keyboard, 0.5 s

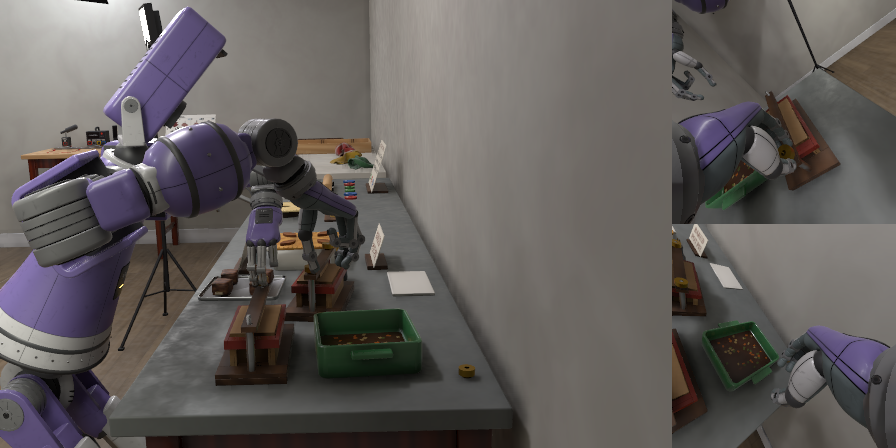R -18 272 1028, 0 100 0, 85 0 52, 35, tips 15 22 124, 24 72 125, 6 72 125, -10 40 66. L -158 369 1283, 1 100 0, -1 0 100, 19, tips 16 -29 124, 24 -62 125, 7 -64 125, -10 -43 56. Base. Camera 490, -1 20 98, 100 3 0

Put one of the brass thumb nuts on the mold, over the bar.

L> d3 r1 s2 x15
